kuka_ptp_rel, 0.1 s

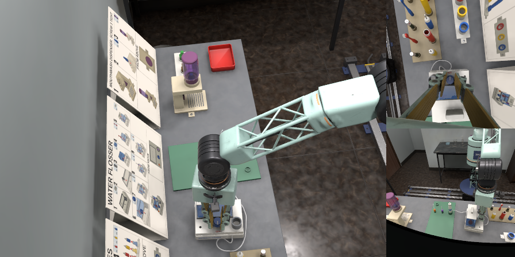R joints 3 68 54 5 58 -81, 1075 -28 99, 1 8 -100, 97 -26 -1, 26. Torso joints 216. Camera 1123 667 1546, 0 -59 -81, -99 9 -6

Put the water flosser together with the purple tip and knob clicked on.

PTP_REL {A1 0.01, A2 0.19, A3 -0.03, A4 0.00, A5 -0.14, A6 -0.02}
GRIP(0.0)
